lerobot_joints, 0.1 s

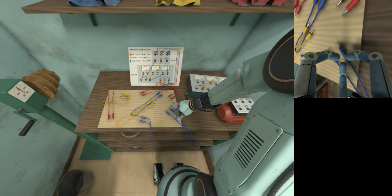R joints 15 16 135 72 33 42, 381 20 931, 27 43 -86, -46 -73 -51, 18, tips 0 -17 132, 15 9 132, -15 9 133. Torso joints 279. Base. Camera 47 209 1521, 60 -1 -80, -1 -100 0
{"j1.pos": 15.0, "j2.pos": 16.0, "j3.pos": 134.6, "j4.pos": 71.6, "j5.pos": 33.0, "j6.pos": 42.1, "grip.pos": 13, "thumb_x.pos": 0.0, "thumb_y.pos": -17.2, "thumb_z.pos": 132.3, "index_x.pos": 14.7, "index_y.pos": 8.5, "index_z.pos": 132.2, "middle_x.pos": -14.7, "middle_y.pos": 8.6, "middle_z.pos": 132.5, "t1.pos": 279.0, "forward.pos": 0.0, "left.pos": 0.0, "turn_left.pos": 0.0}

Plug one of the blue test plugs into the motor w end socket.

{"j1.pos": 14.6, "j2.pos": 16.8, "j3.pos": 134.6, "j4.pos": 73.4, "j5.pos": 32.7, "j6.pos": 39.9, "grip.pos": 13, "thumb_x.pos": 0.0, "thumb_y.pos": -16.7, "thumb_z.pos": 131.7, "index_x.pos": 15.0, "index_y.pos": 8.6, "index_z.pos": 132.3, "middle_x.pos": -14.7, "middle_y.pos": 8.7, "middle_z.pos": 132.6, "t1.pos": 279.0, "forward.pos": -0.2, "left.pos": 0.1, "turn_left.pos": 0.0}
